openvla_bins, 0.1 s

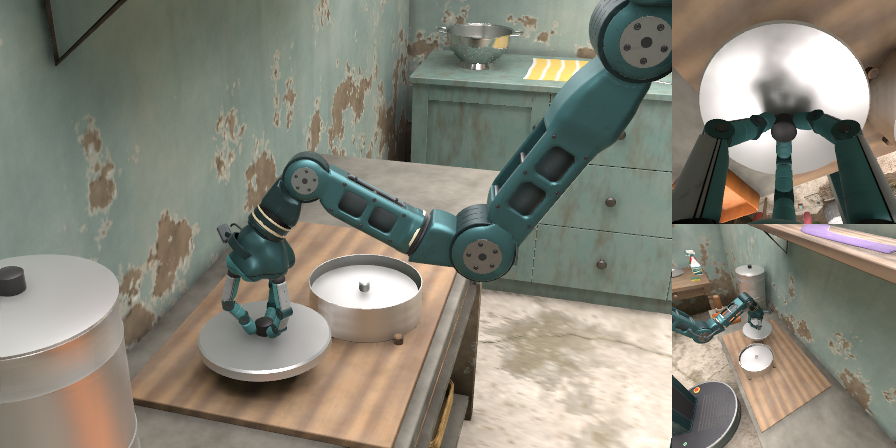R -108 150 1236, 1 91 42, 98 -10 18, 22, tips 0 -19 152, 17 10 152, -16 9 152. Base. Camera 758, -1 -91 -42

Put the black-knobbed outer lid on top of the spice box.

136 119 132 128 128 129 12 128 130 126 126 126 125 130 126 125 128 128 128
